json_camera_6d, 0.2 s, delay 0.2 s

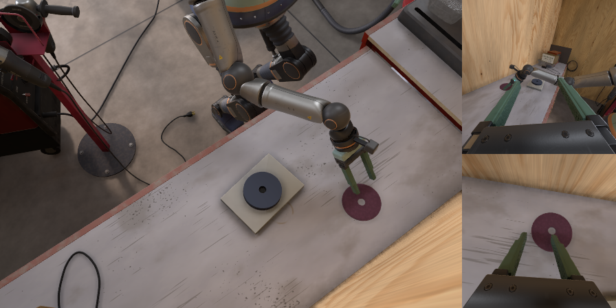R 359 77 1107, 46 74 50, -76 61 -21, 51. L 376 -405 1023, -54 81 -25, -83 -56 -1, 80. Camera 1095, -6 -40 -91
{"right": {"position": [0.359, 0.077, 1.107], "rotation": [0.458, 0.283, -0.843, -0.763, 0.612, -0.209], "gripper": 0.051}, "left": {"position": [0.376, -0.405, 1.023], "rotation": [0.143, -0.201, -0.969, -0.830, -0.557, -0.006], "gripper": 0.080}}

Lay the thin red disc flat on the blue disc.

{"right": {"position": [0.374, 0.099, 1.107], "rotation": [0.507, 0.244, -0.827, -0.707, 0.667, -0.236], "gripper": 0.051}, "left": {"position": [0.376, -0.405, 1.023], "rotation": [0.143, -0.201, -0.969, -0.830, -0.557, -0.006], "gripper": 0.080}}
